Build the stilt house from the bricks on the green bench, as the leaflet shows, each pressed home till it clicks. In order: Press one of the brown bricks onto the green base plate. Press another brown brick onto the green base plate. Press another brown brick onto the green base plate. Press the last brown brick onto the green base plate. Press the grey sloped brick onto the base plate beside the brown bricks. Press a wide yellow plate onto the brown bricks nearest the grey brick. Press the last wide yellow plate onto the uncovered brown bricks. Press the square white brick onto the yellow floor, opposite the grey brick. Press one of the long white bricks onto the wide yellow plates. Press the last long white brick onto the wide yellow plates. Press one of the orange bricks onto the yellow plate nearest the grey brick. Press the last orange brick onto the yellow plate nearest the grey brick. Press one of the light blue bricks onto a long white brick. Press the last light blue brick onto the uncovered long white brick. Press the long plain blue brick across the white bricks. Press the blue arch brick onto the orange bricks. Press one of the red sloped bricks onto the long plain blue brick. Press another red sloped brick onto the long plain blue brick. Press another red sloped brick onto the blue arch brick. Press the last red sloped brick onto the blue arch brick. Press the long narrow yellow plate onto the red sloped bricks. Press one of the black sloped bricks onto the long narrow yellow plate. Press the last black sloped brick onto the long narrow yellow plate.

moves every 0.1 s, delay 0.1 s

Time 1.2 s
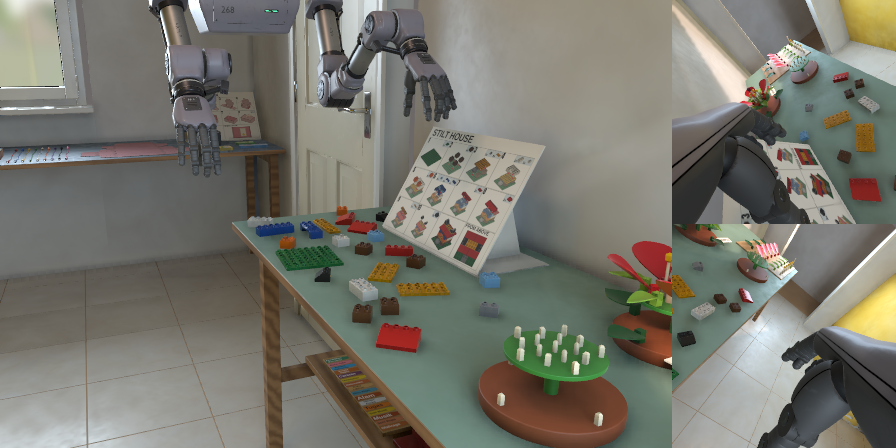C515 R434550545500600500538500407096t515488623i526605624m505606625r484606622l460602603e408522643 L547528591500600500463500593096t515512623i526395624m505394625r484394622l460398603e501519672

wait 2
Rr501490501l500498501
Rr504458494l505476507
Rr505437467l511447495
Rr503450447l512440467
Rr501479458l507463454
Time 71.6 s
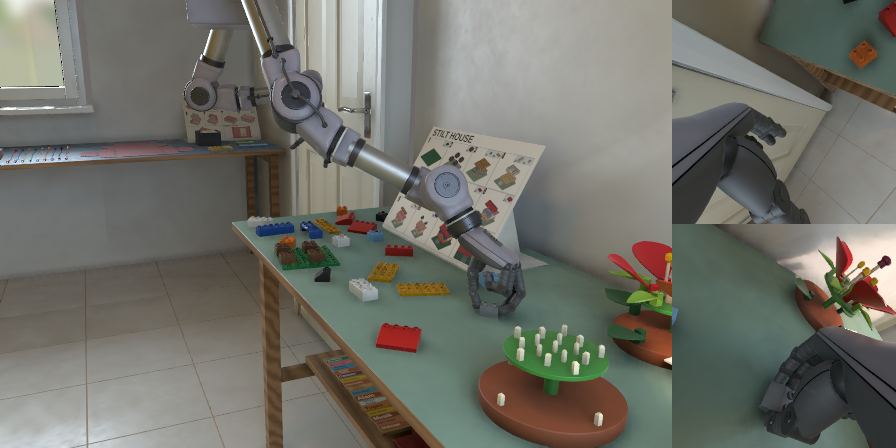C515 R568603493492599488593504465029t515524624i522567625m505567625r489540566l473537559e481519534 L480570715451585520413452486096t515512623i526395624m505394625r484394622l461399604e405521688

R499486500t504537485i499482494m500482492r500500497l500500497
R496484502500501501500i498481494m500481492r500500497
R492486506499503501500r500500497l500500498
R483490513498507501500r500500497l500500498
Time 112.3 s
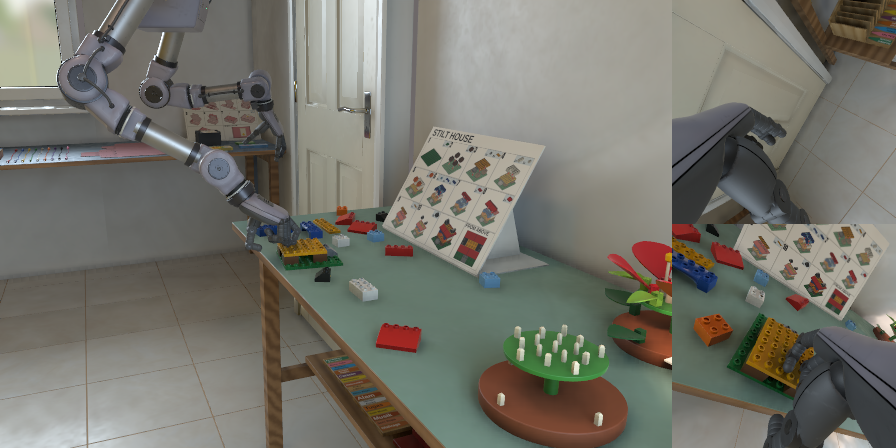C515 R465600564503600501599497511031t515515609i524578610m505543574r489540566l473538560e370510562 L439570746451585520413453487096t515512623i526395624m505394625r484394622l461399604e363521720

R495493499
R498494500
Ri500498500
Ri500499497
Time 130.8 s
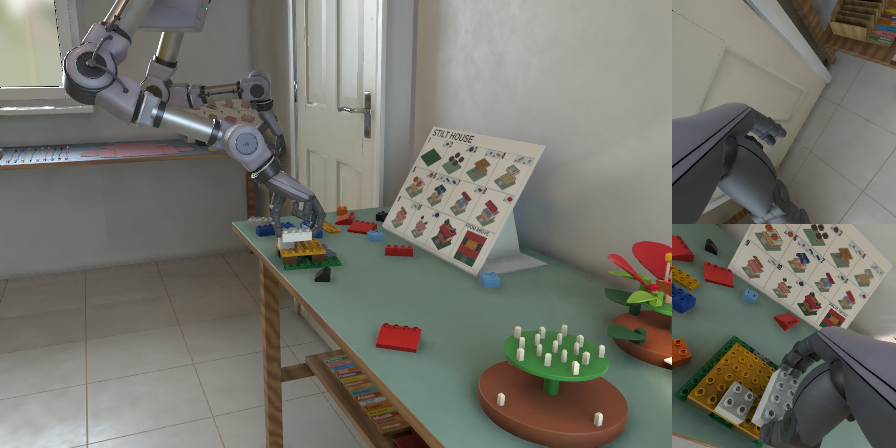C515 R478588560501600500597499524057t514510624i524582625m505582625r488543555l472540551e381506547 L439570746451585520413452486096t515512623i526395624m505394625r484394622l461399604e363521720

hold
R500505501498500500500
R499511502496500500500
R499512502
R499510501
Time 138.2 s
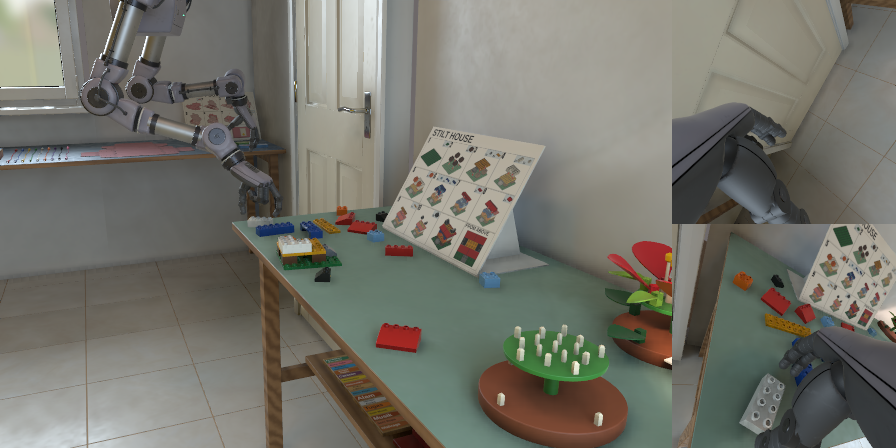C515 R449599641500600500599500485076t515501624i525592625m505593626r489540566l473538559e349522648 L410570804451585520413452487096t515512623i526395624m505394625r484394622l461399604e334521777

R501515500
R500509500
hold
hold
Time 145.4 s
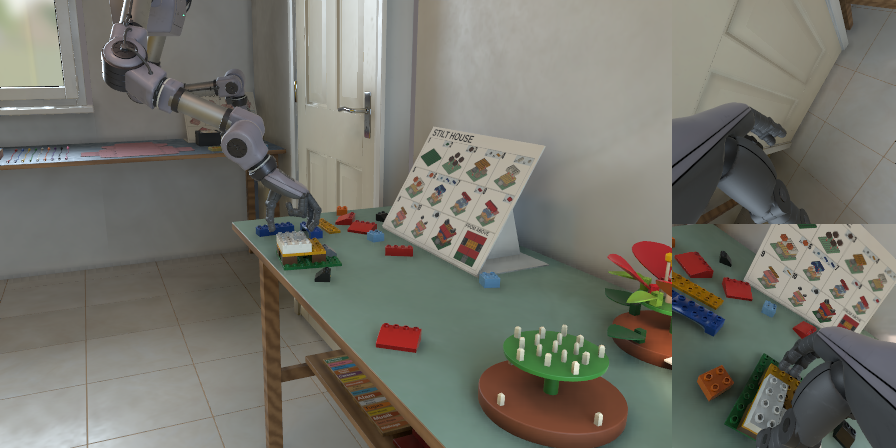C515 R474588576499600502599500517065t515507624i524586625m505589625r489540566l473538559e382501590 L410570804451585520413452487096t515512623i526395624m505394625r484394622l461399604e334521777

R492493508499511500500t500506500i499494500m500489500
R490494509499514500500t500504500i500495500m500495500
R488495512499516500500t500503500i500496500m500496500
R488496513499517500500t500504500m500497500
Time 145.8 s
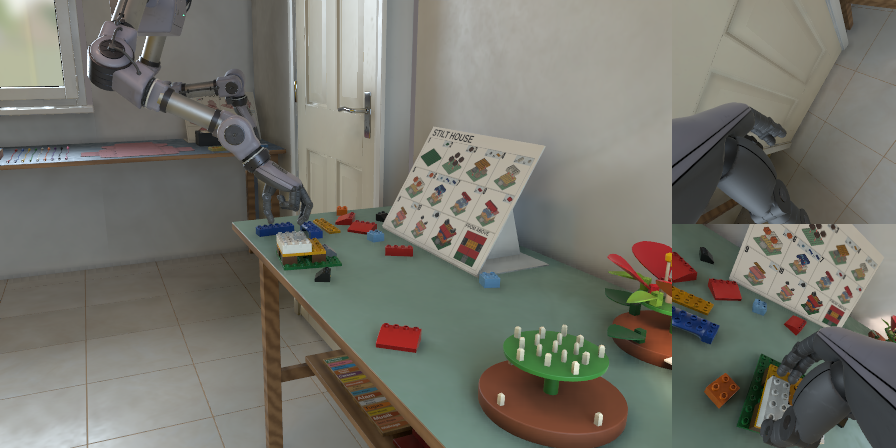C515 R470586580499600501600501497050t515514624i523578625m505580625r489540566l473538559e373502591 L410570804451585520413452487096t515512623i526395624m505394625r484394622l461399604e334521777

R490496511499515500500t500504500
R491496509500512500500t501514498i499493499m500493499r500500498l500500498
R492497508500508499500t500499500i500499500m500500501r500500501l500500501
R495499505500505500500t500497501m500501501r500500501l500500501
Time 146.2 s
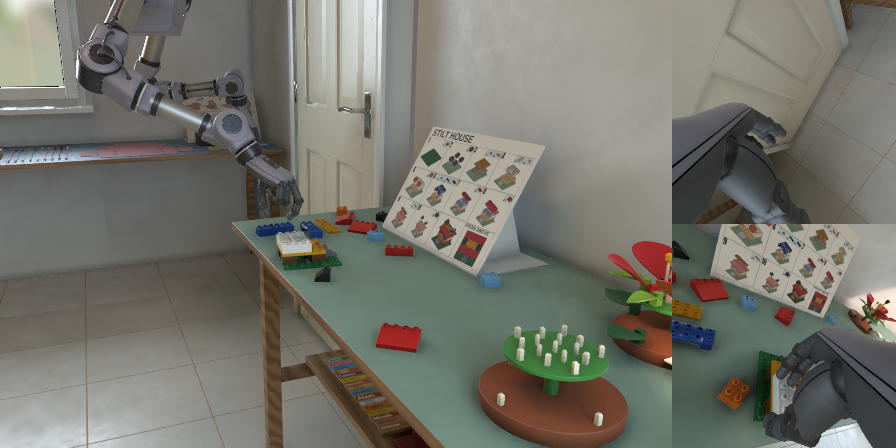C515 R466584585500600500598500480035t516523623i523573625m505574625r489540565l473538558e367503594 L410570804451585520413452487096t515512623i526395624m505394625r484394622l461399604e334521777

Rt499494501
R501499500500500500500
Ri500501500
R500501500
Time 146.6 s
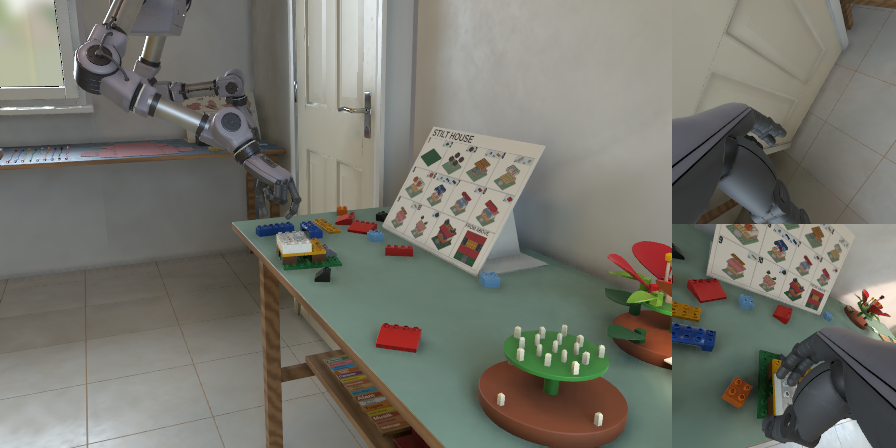C515 R465584585500600500598500478044t515518624i523576625m505576626r489540566l473538560e367503594 L410570804451585520413452487096t515512623i526395624m505394625r484394622l461399604e334521777

R503507504
R506513508
R510521514
R512527517
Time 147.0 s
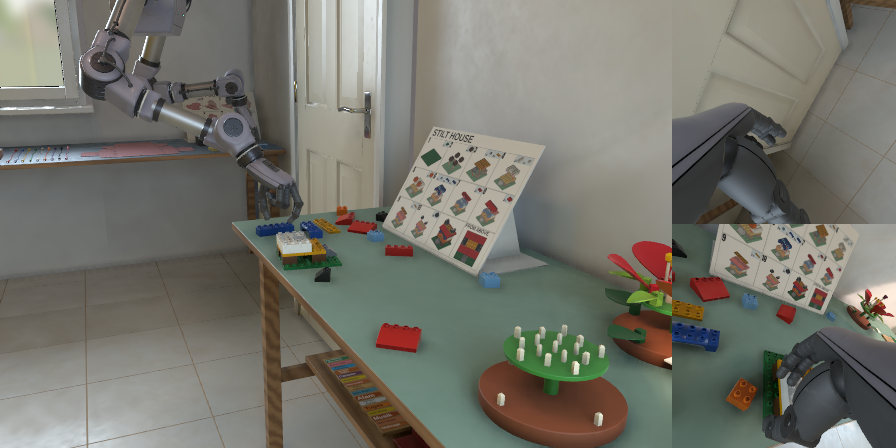C515 R468589588499600500598501478044t515518624i523576625m505576626r489540566l473538560e369509600 L410570804451585520413452487096t515512623i526395624m505394625r484394622l461399604e334521777

R510528515
R507526510
R503522504500500499500
R501518502
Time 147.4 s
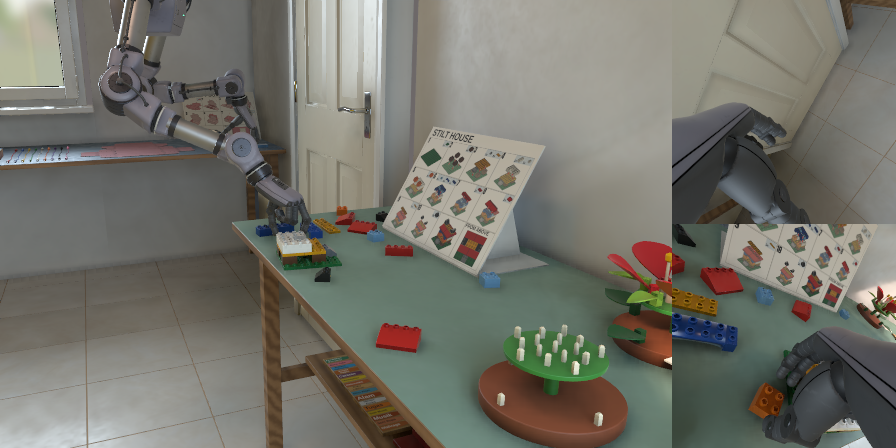C515 R471600593500600500598500478044t515518624i523576625m505576626r489540566l473538560e375518611 L410570804451585520413452487096t515512623i526395624m505394625r484394622l461399604e334521777

R500511500
R500504500
hold
hold
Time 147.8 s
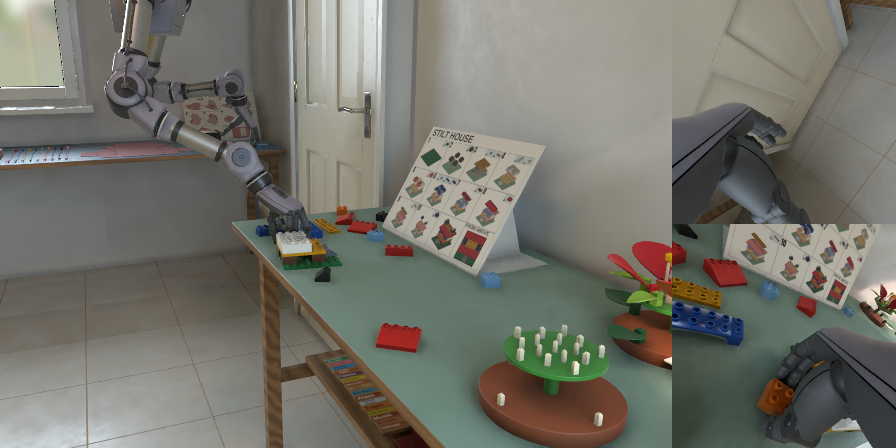C515 R471603593500600500598500478044t515518624i523576625m505576626r489540566l473538560e376519613 L410570804451585520413452487096t515512623i526395624m505394625r484394622l461399604e334521777

hold
hold
R500500499
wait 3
R501499500t500503500i500497500m500496500
Rt500505500i500495500m500494500
R501500499
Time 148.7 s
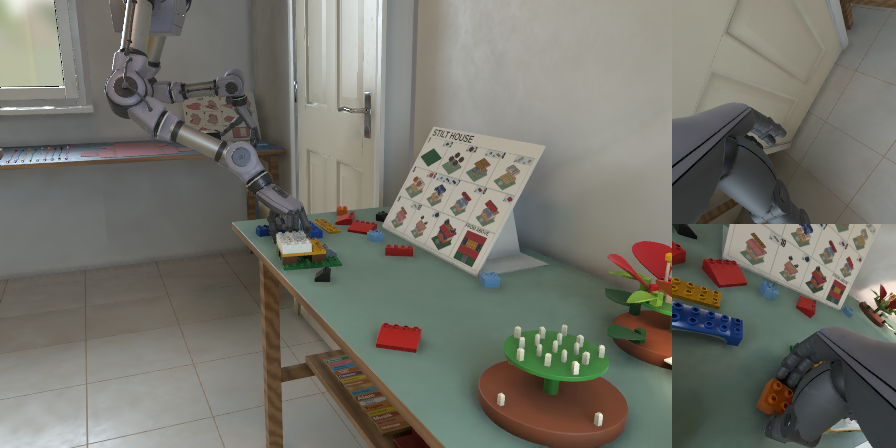C515 R471603593500600500598500478039t515520624i523574625m505573626r489540566l473538560e376519613 L410570804451585520413452487096t515512623i526395624m505394625r484394622l461399604e334521777

Rt500504500i500496500m500494500
Rt500504500i500496500m500494500
Ri500496500m500494500
R500499500t500499500i500496500m500499499
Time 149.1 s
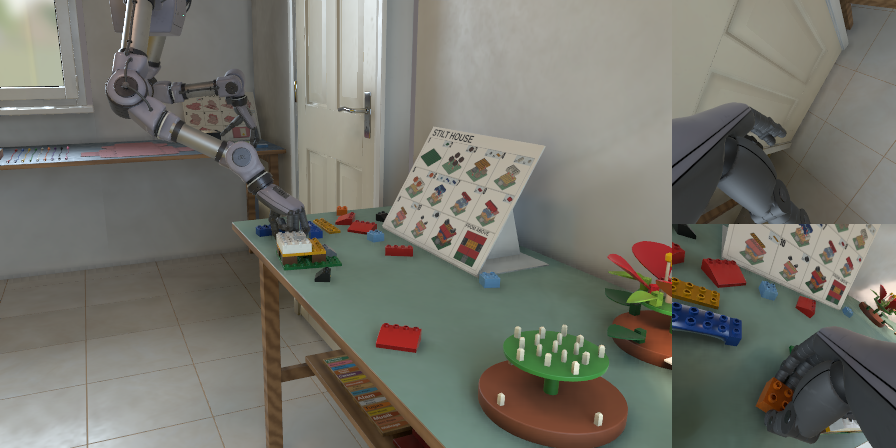C515 R472603593500600500598500478030t515523624i522569625m505567626r489540566l473538560e376519613 L410570804451585520413452487096t515512623i526395624m505394625r484394622l461399604e334521777

R500498500i500496500m500500499
R500492501i500495500
R500485500t500502500i500500499
R500478499500504500500t501517496i500494498m500493498r500500498l500500499
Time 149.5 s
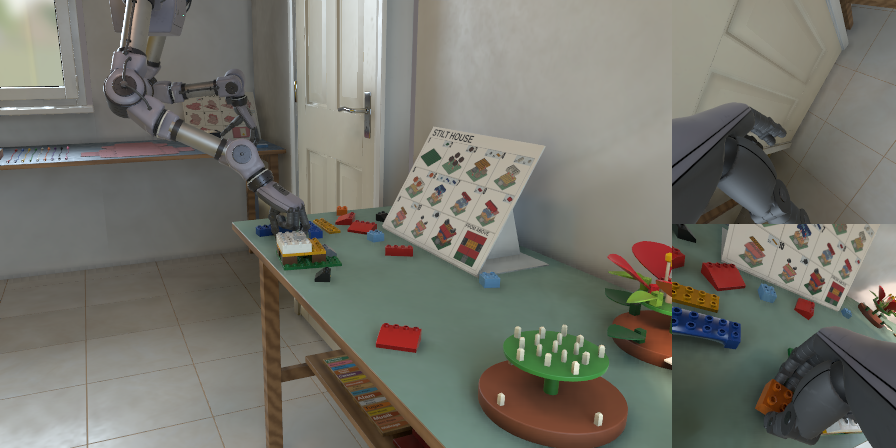C515 R472599593500600500598500478030t515521625i522566625m505567625r489540566l473538560e375518611 L410570804451585520413452487096t515512623i526395624m505394625r484394622l461399604e334521777

R501475497500509500500t503532490i499488496m500486495r500500497l500500497
R503477496500512500500t504539484i498481494m500482492r500500497
R504480494500512500500t504537485m500482492r500500497l500500497
R506484493500513500500i498480493m500481491r500500497l500500498
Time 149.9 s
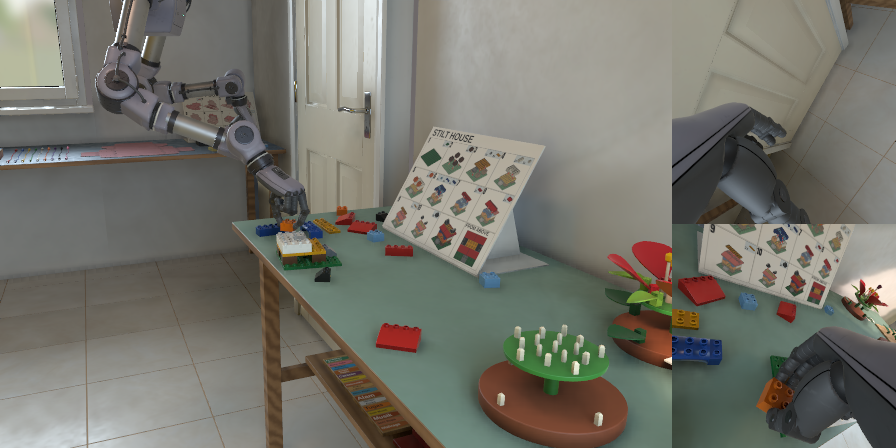C515 R472590591501600500593500464025t514526624i522566625m505566625r489540563l473538557e372515607 L410570804451585520413452487096t515512623i526395624m505394625r484394622l461399604e334521777

R506487491500513500500t505536485r500500497l500500498
R507490490500513500500r500500497l500500498
R507492489500513500500
R508494488500513500500t506536485r500501497l500501498
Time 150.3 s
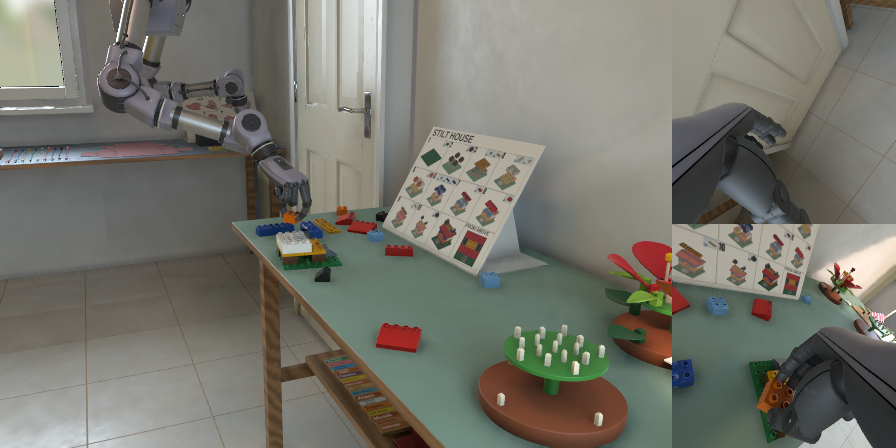C515 R475585587501600500584500446025t514526624i522566625m505566625r489540559l473538554e375515606 L410570804451585520413452487096t515512623i526395624m505394625r484394622l461399604e334521777

R508495488500514500500
R509496487500515500500
R510498486500516500500r500501499l500501498
R511500484499517500500
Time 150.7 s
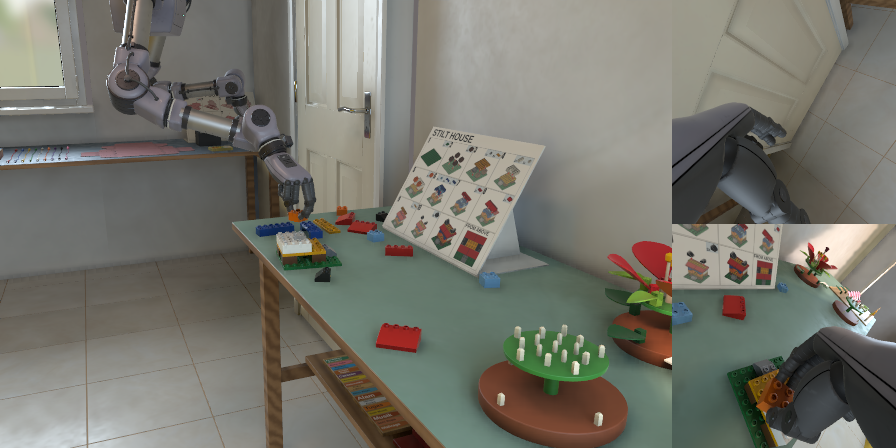C515 R479583581501600501570500429025t515526624i522566625m505566625r488541557l473539552e381516608 L410570804451585520413452487096t515512623i526395624m505394625r484394622l461399604e334521777

R511500483499518500500
R512501482500519500500
R513501481500519500500
R514501480499519500500
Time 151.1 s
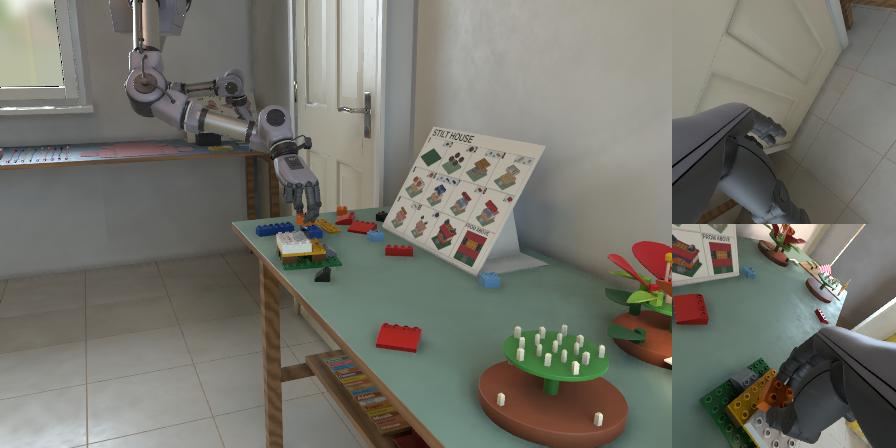C515 R484584573501600500549500413025t515526624i522566625m505566625r488542556l472539551e392518611 L410570804451585520413452487096t515512623i526395624m505394625r484394622l461399604e334521777

R514502479499519500500
R513503481500515500500
R511504483500512500500
R508507487499508500500
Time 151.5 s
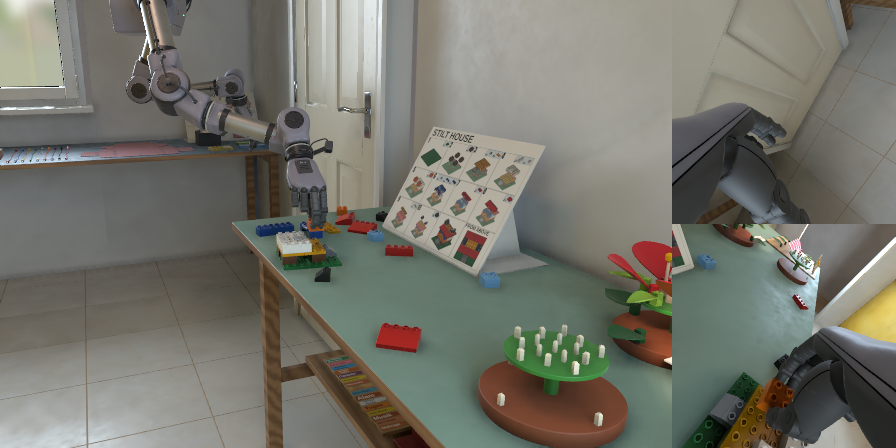C515 R489585565501600500527500404025t515526624i522566625m505566625r488542556l472539551e406516614 L410570804451585520413452487096t515512623i526395624m505394625r484394622l461399604e334521777

R505509493499505500500
R502507498
hold
hold
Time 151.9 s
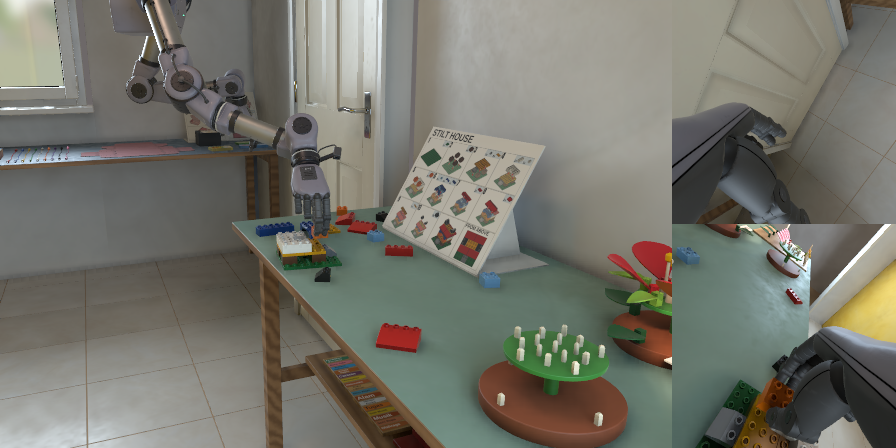C515 R490587563501600499522499403025t515526624i522566625m505566625r488542556l472539551e410516616 L410570804451585520413452487096t515512623i526395624m505394625r484394622l461399604e334521777

hold
R499506501500499499500
R499511501
R498512501
R500509500
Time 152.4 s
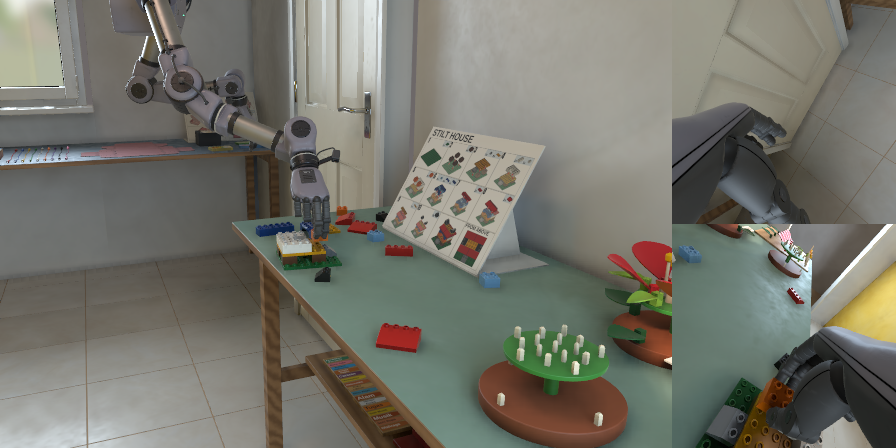C515 R490590563502600500523499403025t515526624i522566625m505566625r488542556l472539551e411516617 L410570804451585520413452487096t515512623i526395624m505394625r484394622l461399604e334521777

R499506499
R497504499
R497503499
R499502499
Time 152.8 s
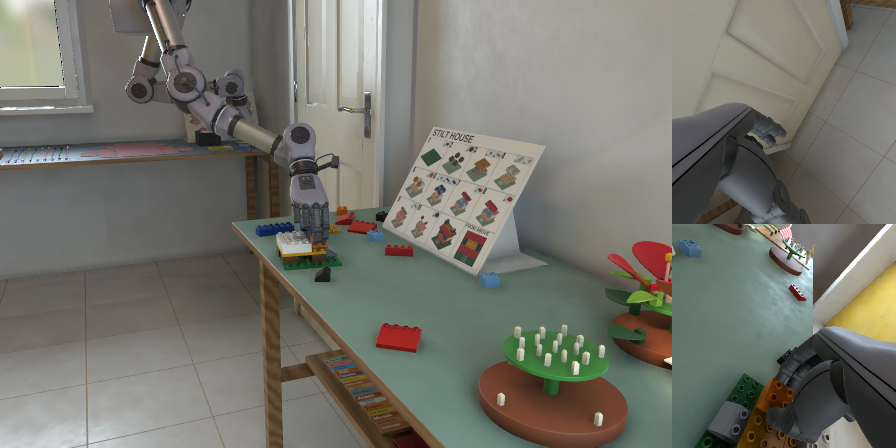C515 R489593563502600499523499403025t515526624i522566625m505566625r488542556l472539551e411516618 L410570804451585520413452487096t515512623i526395624m505394625r484394622l461399604e334521777

R500502499
R500503500
R499505500
R499506501
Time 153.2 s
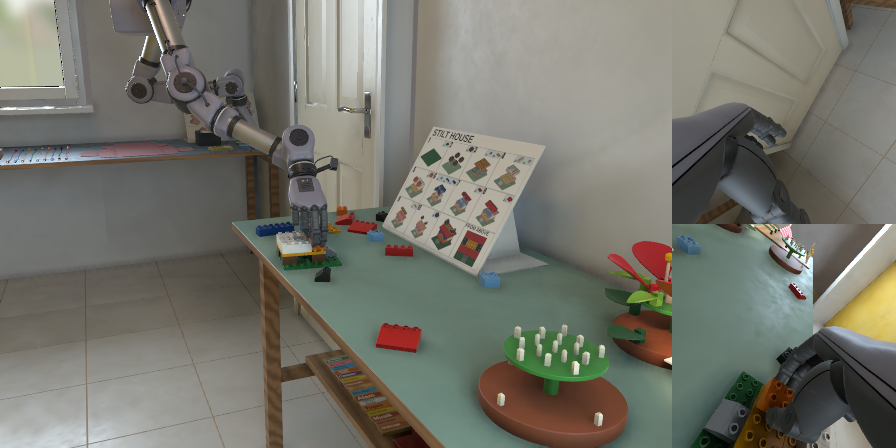C515 R489594562502600499523499403025t515526624i522566625m505566625r488542556l472539551e412516618 L410570804451585520413452487096t515512623i526395624m505394625r484394622l461399604e334521777

R498509502
R497511502
Rt505538485m500482493r500501499l500501500
R497510503
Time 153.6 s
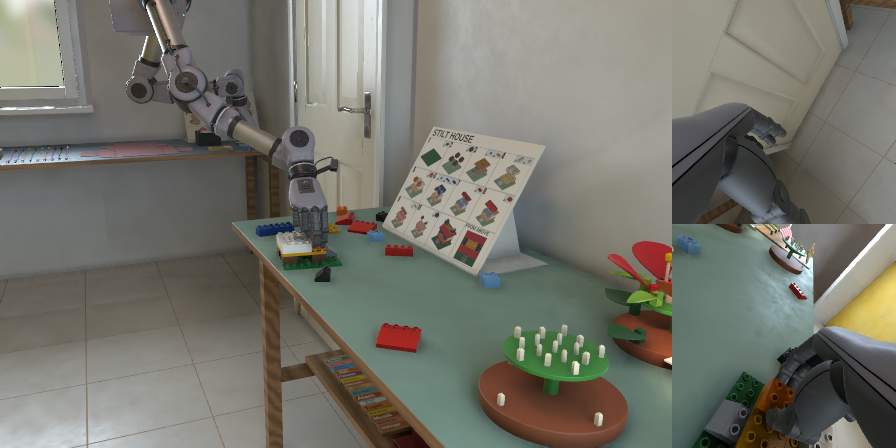C515 R489594562503600499523499403025t514524624i522564625m505565624r488542556l472540551e412516618 L410570803451585520413452487096t515512623i526395624m505394625r484394622l461399604e334521777

hold
hold
R497505502
R498500502
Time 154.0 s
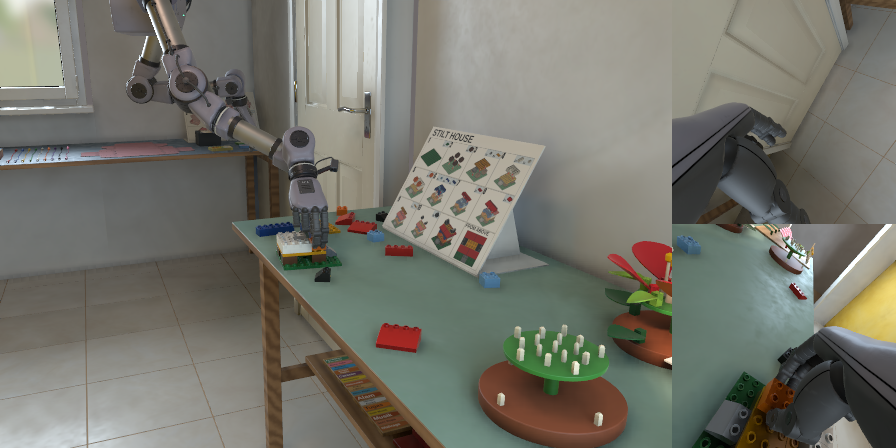C515 R489594562502600499523499403025t514525624i522565625m505565624r488543555l472540551e412516618 L410570803451585520413452487096t515512623i526395624m505394625r484394622l461399604e334521777

R499497501
R499495501
R500495499
hold
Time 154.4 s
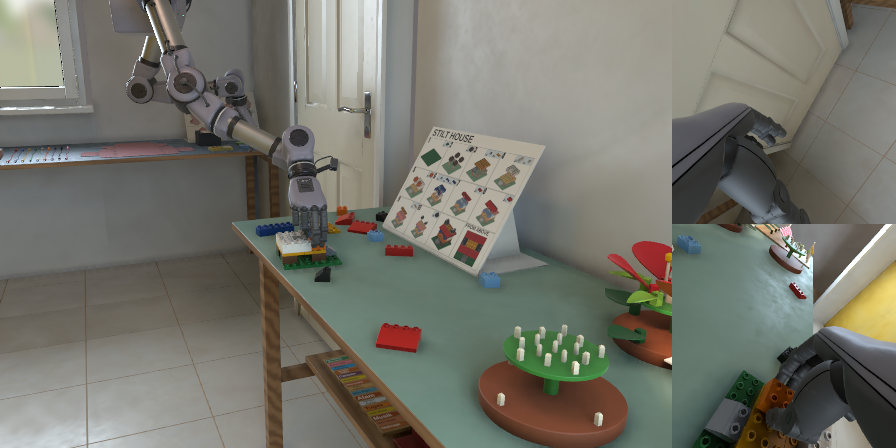C515 R489593563502600499523499403025t514525624i522565625m505565625r488543555l472540551e411517618 L410570804451585520413452487096t515512623i526395624m505394625r484394622l461399604e334521777

hold
hold
R502499501499501500500
R503499502498501501500
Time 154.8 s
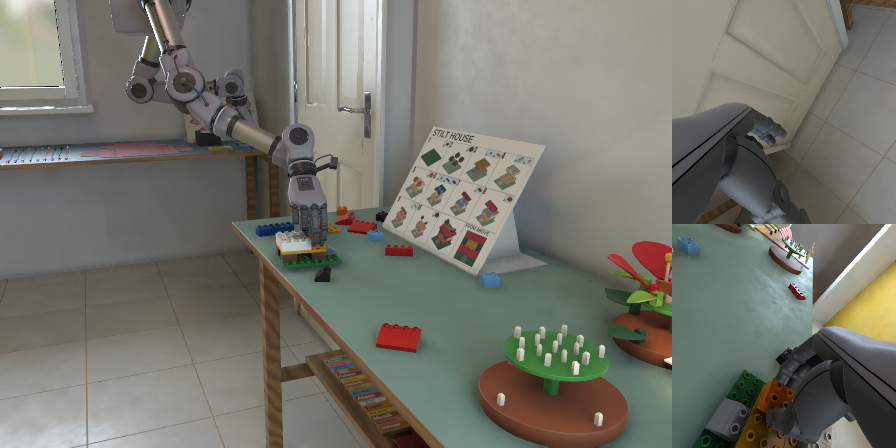C515 R489593562502600499523498403025t514525624i522565625m505565625r488543555l472540551e411516618 L410570804451585520413452487096t515512623i526395624m505394625r484394622l461399604e334521777

R501499502
R498499501
R497500499500501500500
hold
